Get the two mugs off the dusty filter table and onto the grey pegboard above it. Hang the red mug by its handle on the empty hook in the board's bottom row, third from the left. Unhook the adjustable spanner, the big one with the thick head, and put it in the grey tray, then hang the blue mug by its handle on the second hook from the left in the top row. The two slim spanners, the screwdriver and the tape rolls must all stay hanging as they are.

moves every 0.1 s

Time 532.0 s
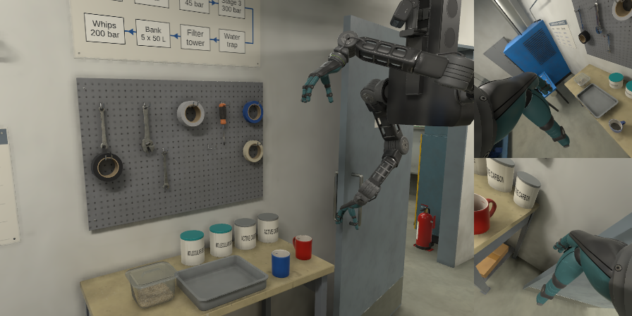C509 R636651670498600494443504582096t515488623i521606624m504606625r487607622e710558707 L573497568496600502591503541096t515512623i521394624m504394625r487393622e675477538

hold
Le498506501
Le494516504
Le494524505
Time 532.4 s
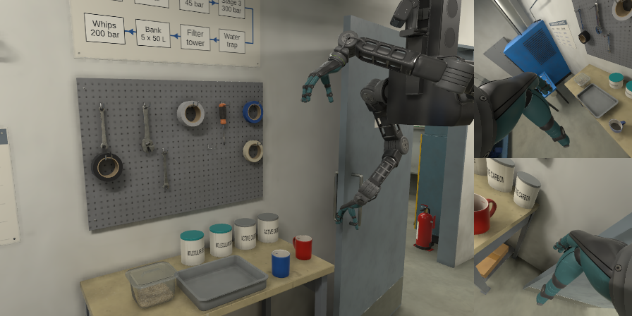C509 R636652670498600494443504582096t515488623i521606624m504606625r487607622e710558707 L573497568496600502591502541096t515512623i521394624m504394625r487393622e674479538

Le492527508
Le491525509
Le492524512
R503500500 L505505498500497501500
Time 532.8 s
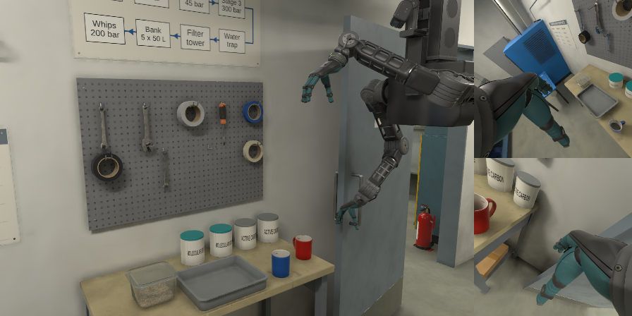C509 R637651671499600494443504582096t515488623i521606624m504606625r487607622e710558708 L573497568496600502591502541096t515512623i521394624m504394625r487393622e671490542

R506500501e499498507 L511511498501494503500
R510501502e499501512 L519521494501489506500
R512500503e499499514 L524526494501486508500e521525478
R516499502e499496514 L529529492501484508500
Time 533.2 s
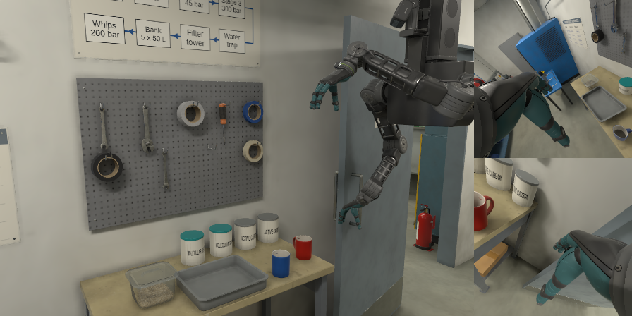C509 R641652671498600494443504582096t515488623i521606624m504606625r487607622e710557711 L580505566487599502583510555096t515512623i521394624m504394625r487393622e676498536

R519500502e497496517 L530531492502483508500
R521500505e496496519 L530531493502483509500
R522501505e495496520 L530531493502482509500
R523500504e495496519 L531531493502483509500
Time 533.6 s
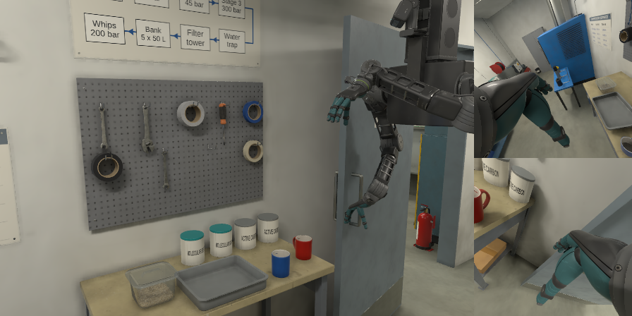C509 R649652673498600494443504582096t515488623i521606624m504606625r487607622e709555718 L592517563474597500566518573096t515512623i521394624m504394625r487393622e686510529

R524500504e494496518 L530532493502483509500
R525500504e493496517 L530532493502483508500
R524501505e492496516 L530532493502482508500
R523501505e492497515 L530531493502482509500
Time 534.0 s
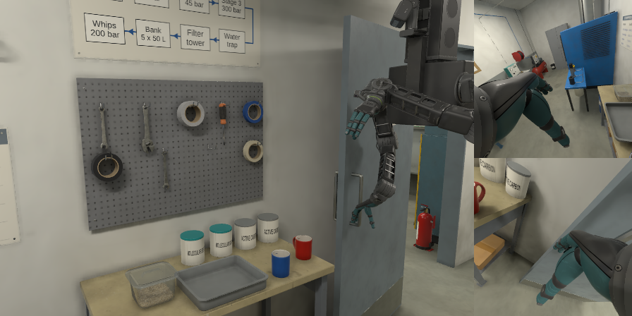C509 R659652674498600494443504582096t515488623i521606624m504606625r487607622e706554725 L604530560463593495544522587096t515512623i521394624m504394625r487393622e696520526

R523500504e492497513 L530532493502483509500
R524500504e496496510 L530532493502483509500
R524500504e503495506 L530532493501483508500e522525504
R525501505e508494504 L529532494501482508500e522527507
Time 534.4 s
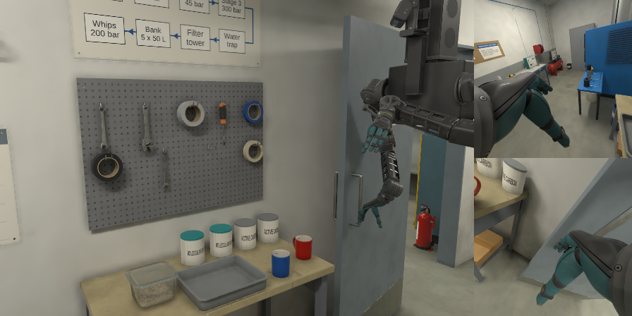C509 R668652676498600494443504582096t515488623i521606624m504606625r487607622e705552730 L615542556453588487519524595096t515512623i521394624m504394625r487393622e705529526

R524500505 L529532494502483508500
R522500504 L527529494502484509500
R520500503 L525527494501485508500e526534518
R519500503e499498505 L524526495501485507500e529542529
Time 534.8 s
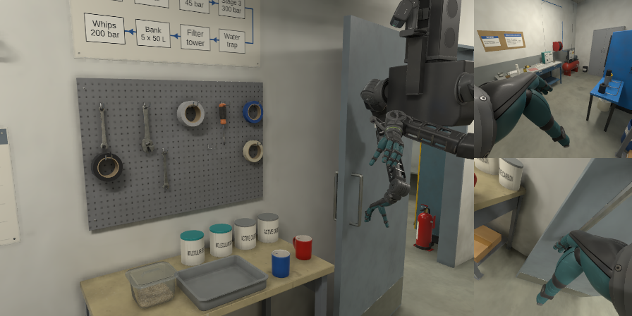C509 R677652677498600494443504582096t515488623i521606624m504606625r487607622e708550731 L626553554447582478495522597096t515512623i521394624m504394625r487393622e715540530

R520500504e493500506 L526529495502484507500e533541532
R522500504e496498505 L528530493501483509500e534532529
R524501503 L529532493501483509500e535529530
R524500504 L529532494501483509500e535527533
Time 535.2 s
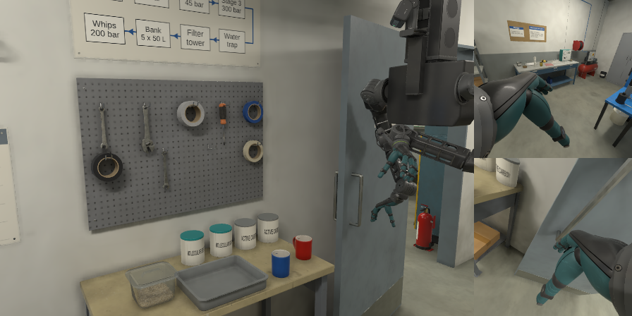C509 R685652678498600494443504582096t515488623i521606624m504606625r487607622e708549732 L636564551444577469473519595096t515512623i521394624m504394625r487393622e729554542

R521500504 L529532494502483509500e535524536
R518500503 L529532494501482509500e535521539
R515500502 L529532493501482509500e533518541
R512500502 L528531494501482509500e531514543
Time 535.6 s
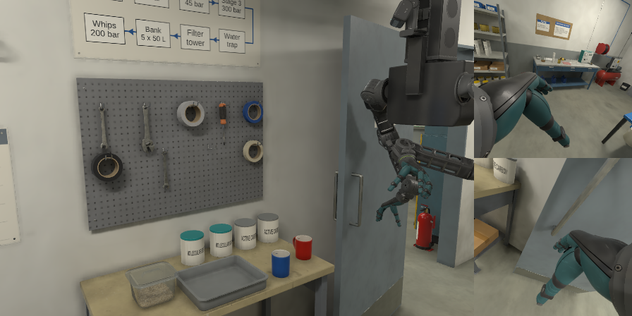C509 R693652680498600494443504582096t515488623i521606624m504606625r487607622e710547732 L648577548444570456447510584096t515512623i521394624m504394625r487393622e743563557

R509500502 L528530494502483509500e529511544
R508500501 L526529495502484509500e526508544
R506500501 L522525495501487507500e520506539
R505500501 L516518496500490505500e513503532
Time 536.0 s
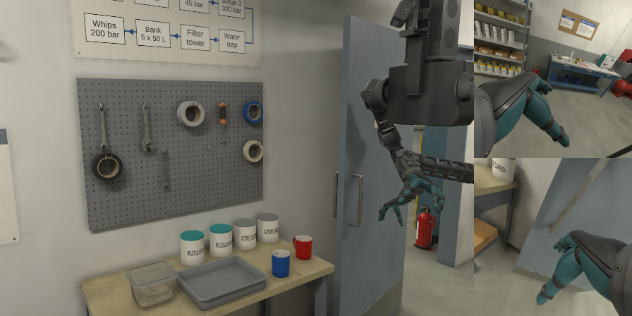C509 R696652680498600494443504582096t515488623i521606624m504606625r487607622e711547732 L658588545447565446430502572096t515512623i521394624m504394625r487393622e753566574

R503500501 L510511498500494503500e508502523
R502500500 L506506499500496502500e504501517
R501500500 Le502501513
R501500500 L501501499
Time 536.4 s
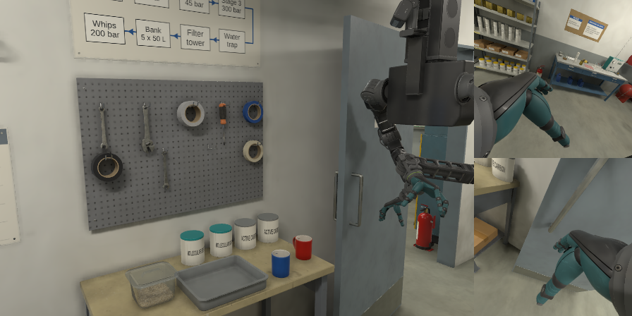C509 R697652680498600494443504582096t515488623i521606624m504606625r487607622e712546732 L661590544448564444427500568096t515512623i521394624m504394625r487393622e756567582

hold
hold
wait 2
B500500498
B500500491
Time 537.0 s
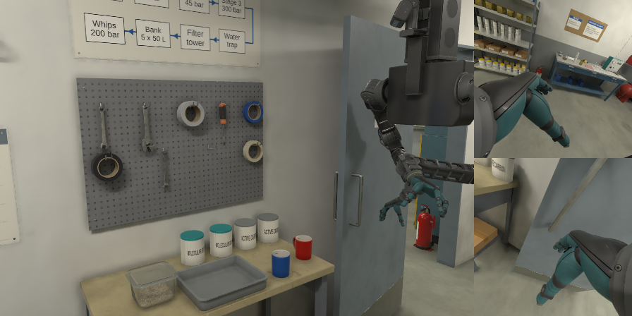C509 R697652680498600494443504582096t515488623i521606624m504606625r487607622e712546732 L660590544448564444427500568096t515512623i521394624m504394625r487393622e756567582

B501500481
B501500471
L500500500 B502500462
B502500453
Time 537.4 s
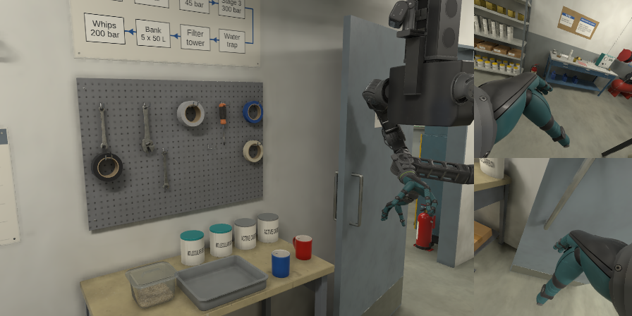C509 R700652681498600494450504587096t515488623i521606624m504606625r487607622e718546732 L651590549443564449433500574096t515512623i521394624m504394625r487393622e751567579

B503500444
B503500437
B503501430
B503501424
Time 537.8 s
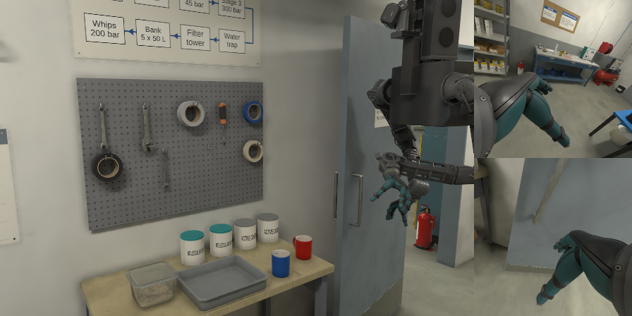C509 R704652683497600495464504593096t515488623i521606624m504606625r487607622e731546729 L636590559436564458445500584096t515512623i521394624m504394625r487393622e738567573

B504501419
B504501416
B504502414
B504502412
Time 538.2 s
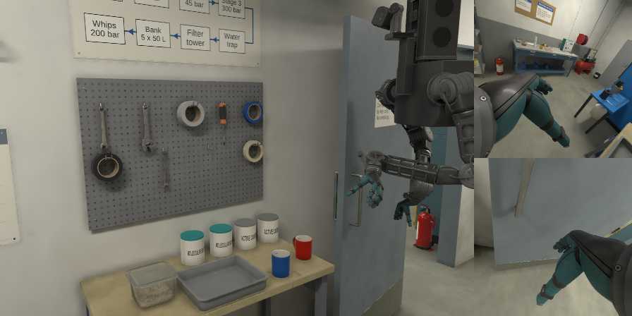C509 R713652682496600496490504599096t515488623i521606624m504606625r487607622e749546721 L615590580427564476469501595096t515512623i521394624m504394625r487393622e719567568

B505502411
B504502411
B503503414
B503503417
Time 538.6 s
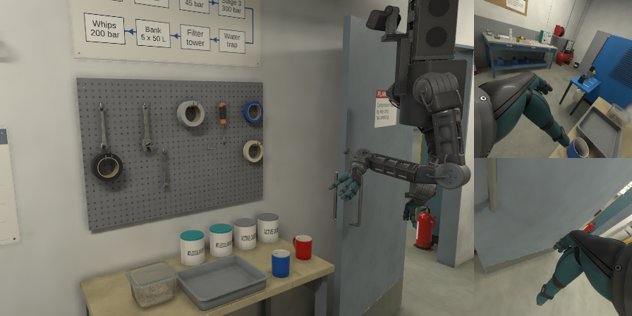C509 R721652679495600497514504599096t515488623i521606624m504606625r487607622e765546709 L601590604424564494493501600096t515512623i521394624m504394625r487393622e699567567

B503502421
B503502426
B502502432
B502503439
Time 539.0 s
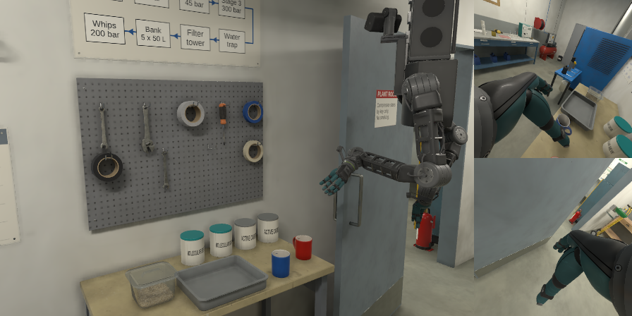C509 R726652675494600498534504594096t515488623i521606624m504606625r487607622e776546695 L594590626424564510513501599096t515512623i521394624m504394625r487393622e682567570

L500500500 B501502447
B501502455
B501501464
B501501474
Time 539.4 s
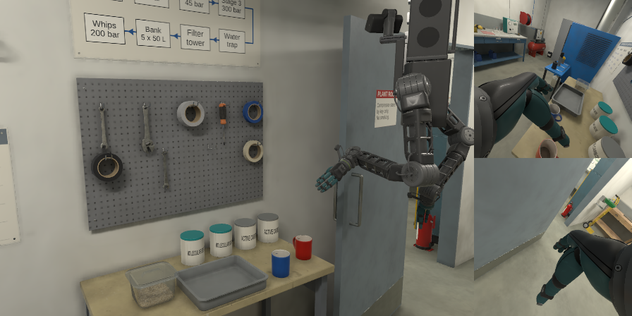C509 R729652673494600498544504590096t515488623i521606624m504606625r487607622e782546685 L593590638425564518524500597096t515512623i521394624m504394625r487393622e672567573

B500501484
hold
hold
hold
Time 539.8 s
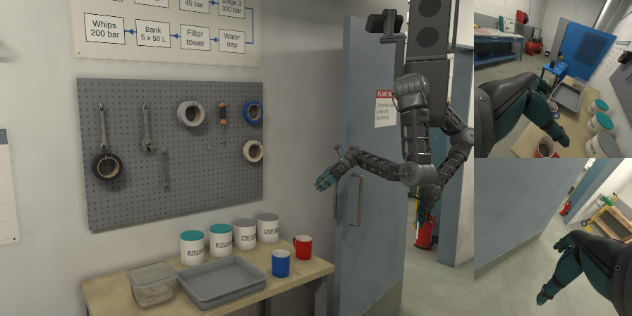C509 R730652672494600499546504589096t515488623i521606624m504606625r487607622e783546682 L592590641426564520527500596096t515512623i521394624m504394625r487393622e670567574

hold
hold
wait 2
R500503500 L500503500
R500508500e500508500 L500508500e500508500
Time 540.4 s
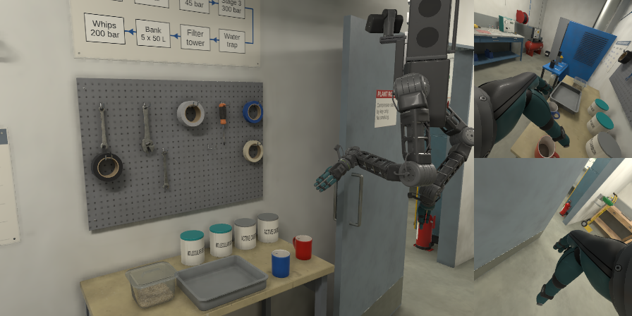C509 R730653672494600499546504589096t515488623i521606624m504606625r487607622e783546682 L592591641426564520527500596096t515512623i521394624m504394625r487393622e670567574

R500513500e501514500 L500513500e500515500
R500518500e501520500 L500518500e500521500
R501522500e500522500 L500522500e500521500
R500527500e497525500 L500527500e501522500
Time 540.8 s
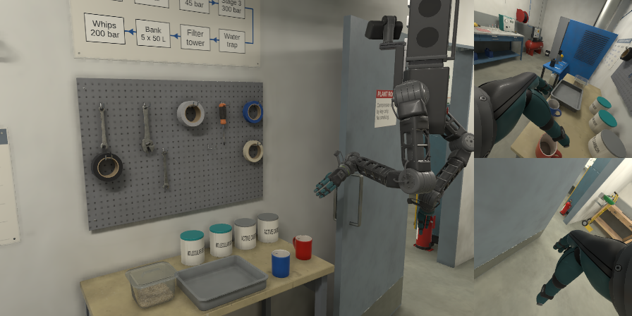C509 R730661672494600499546504589096t515488623i521606624m504606625r487607622e782553682 L592599641426564520527500596096t515512623i521394624m504394625r487393622e670574574

R500527500e498524499 L500527500e501522500
R500525499e498523499 L500525500e501522500
R500522499e500522499 L500522499e500522499
R500521500e501522500 L501521500e500522499
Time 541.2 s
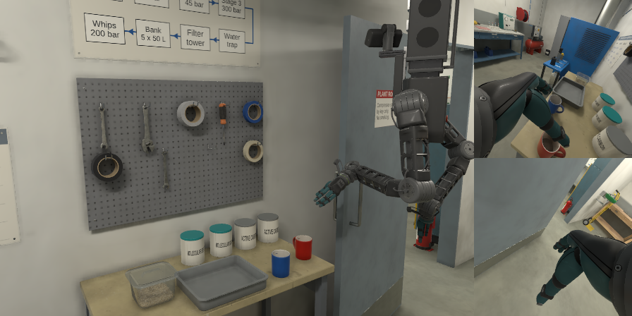C509 R730671672494600499546504589096t515488623i521606624m504606625r487607622e782563682 L592609641426564520527500596096t515512623i521394624m504394625r487393622e670583574

R500522500e501522500 L500522500e500523500
R501523500e500523500 L500523500e500523500
R500524500e500523500 L500524500e500523500
R500522500e500523500 L500522500e500523500
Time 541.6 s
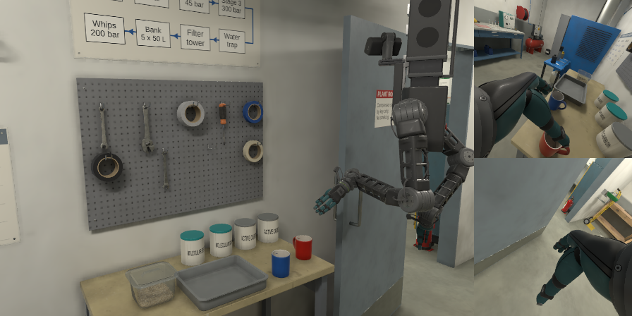C509 R730680672494600499546504589096t515488623i521606624m504606625r487607622e782572682 L593618641426564520527500596096t515512623i521394624m504394625r487393622e670592574

R500522500e500523500 L500523500e500523500
R500523500e500523500 L500523500e500523500
R500522500e500523500 L500522500e500523500
R500522500e500522500 L500521500e500523500
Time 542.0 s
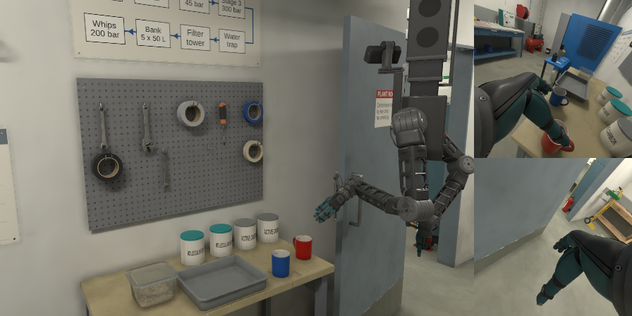C509 R730689672494600499546504589096t515488623i521606624m504606625r487607622e782581682 L592627641426564520527500596096t515512623i521394624m504394625r487393622e670601574

R500522500e500522500 L500521500e500522500
R500522500e500522500 L500522500e500522500
R500522500e500522500 L500523500e500522500
R500522500e500522500 L500523500e500522500
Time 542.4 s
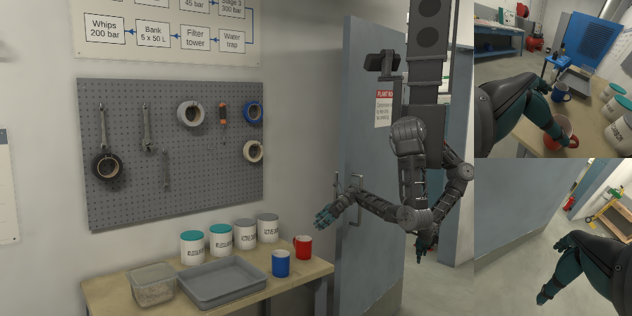C509 R730697672494600499546504589096t515488623i521606624m504606625r487607622e782590682 L592635641426564520527500596096t515512623i521394624m504394625r487393622e670610574

R500522500e500522500 L500522500e500522500
R500522500e500522500 L500521500e500522500
R500521500e501522500 L500521500e500522500
R500519500e502521501 L500519500e499522500
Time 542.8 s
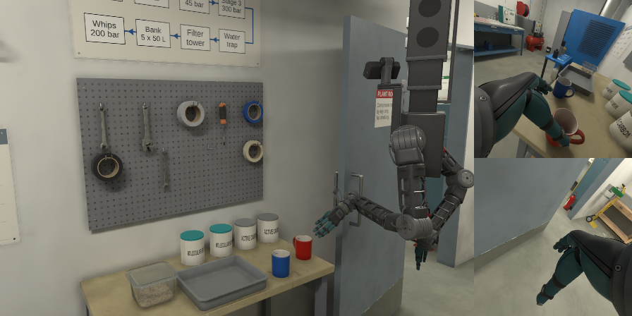C509 R730706672494600499546504589096t515488623i521606624m504606625r487607622e782599682 L592644641426564520527500596096t515512623i521394624m504394625r487393622e670619574

R500514500e503518501 L500514500e499521500
R500509500e503511501 L500508500e499514500
L500504500
hold
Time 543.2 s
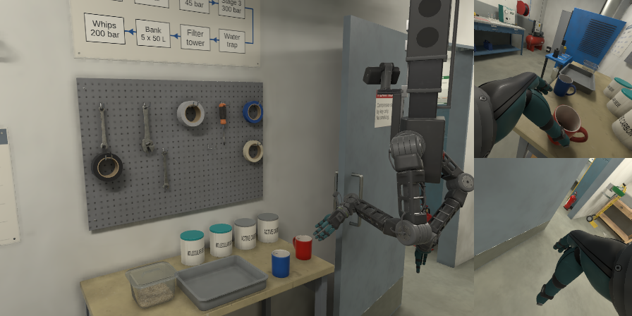C509 R730709672494600499546504589096t515488623i521606624m504606625r487607622e783604682 L593648641426564520527500596096t515512623i521394624m504394625r487393622e670625574

hold
hold
L494511501
L488522503500499500500
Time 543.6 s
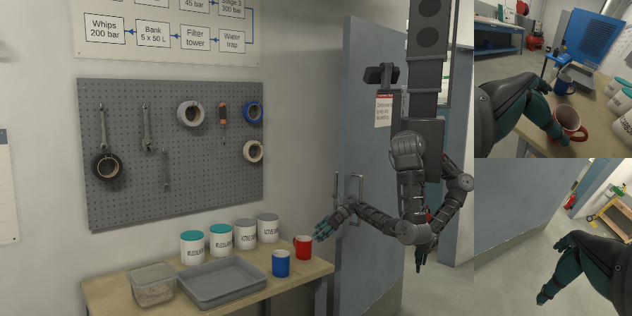C509 R730710672494600499546504589096t515488623i521606624m504606625r487607622e783604682 L591651641426564520527500596096t515512623i521394624m504394625r487393622e670624574

L483531504
L481533505501498500500
L480532504
L481528505e487502512
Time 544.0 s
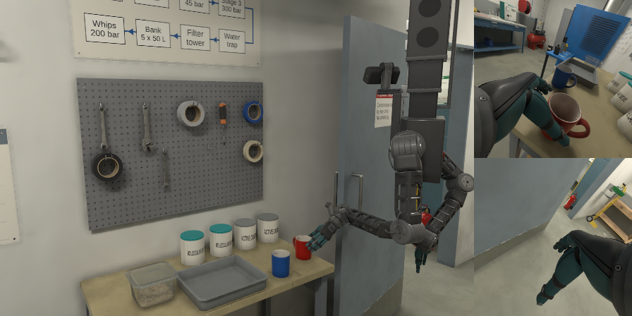C509 R730710672494600499546504589096t515488623i521606624m504606625r487607622e783604682 L584662643425564519525500597096t515512623i521394624m504394625r487393622e667626579

L482524504
L484520504
L488514503500500499500
L493508502
